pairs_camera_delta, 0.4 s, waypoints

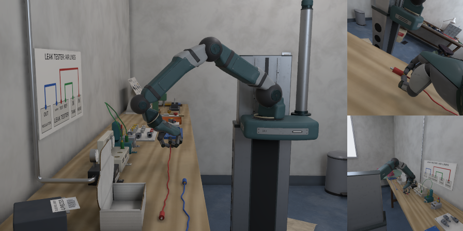R -10 135 1471, 1 89 46, 100 1 -3, 0, tips 18 36 106, 19 53 108, 6 45 63. Base. Camera 414, 0 -99 -15

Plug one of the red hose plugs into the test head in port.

rotation rx=+0.1 ry=-0.1 rz=-0.1 thumb thumb_x=+1 thumb_y=+8 thumb_z=-3 index index_x=+1 index_y=-6 index_z=-3 middle middle_x=+0 middle_y=-1 middle_z=+1 | base forward=-48 left=+0 turn_left=+0.0
